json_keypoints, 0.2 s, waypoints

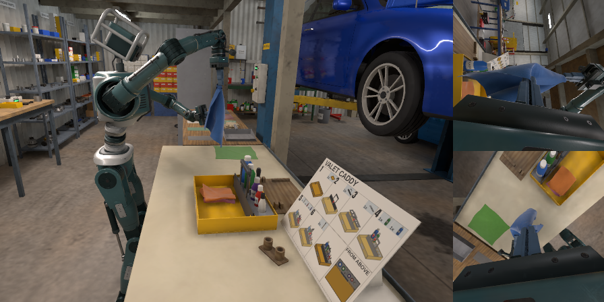R 510 -88 483, 10 -6 -99, -57 -82 0, 3. L 491 20 310, 55 -80 22, -26 9 96, 2. Base. Camera 306 -1448 588, 17 93 -31, 99 -16 4
{"right": {"points": [497.8, -80.5, 602.3, 516.3, -78.8, 483.2, 503.2, -97.6, 483.1]}, "left": {"points": [425.4, 116.1, 283.2, 488.6, 20.6, 320.7, 494.3, 18.6, 299.6]}, "base": [0.0, 0.0, 0.000]}

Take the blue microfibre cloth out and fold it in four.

{"right": {"points": [500.0, -83.7, 595.2, 517.8, -82.5, 476.2, 507.1, -99.4, 476.1]}, "left": {"points": [430.8, 129.0, 296.2, 493.3, 29.5, 322.6, 498.1, 29.3, 302.8]}, "base": [0.0, 0.2, 0.000]}
